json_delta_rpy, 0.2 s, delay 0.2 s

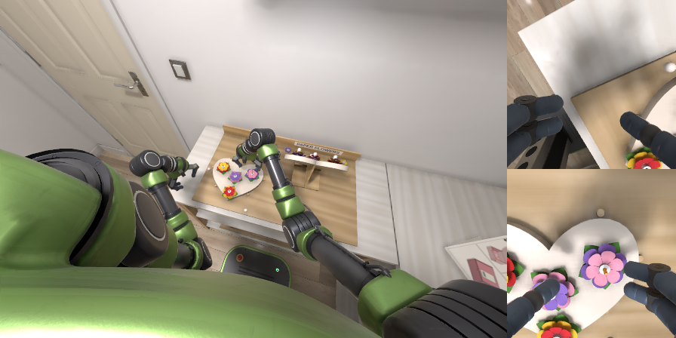R 514 164 96, 2 -5 -100, 8 -100 5, 62, tips 0 -40 139, 12 39 140, -12 39 140. L 355 407 111, 0 0 -100, 86 -50 0, 53, tips 0 36 133, 12 -34 134, -12 -35 135. Base. Camera 98 21 811, 49 14 -86, 28 -96 0

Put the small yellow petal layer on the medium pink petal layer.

{"right": {"position": {"x": 36.3, "y": -28.6, "z": 5.1}, "rotation": {"roll": -1.1, "pitch": -0.9, "yaw": 0.1}}, "left": {"grip": 0.43}}
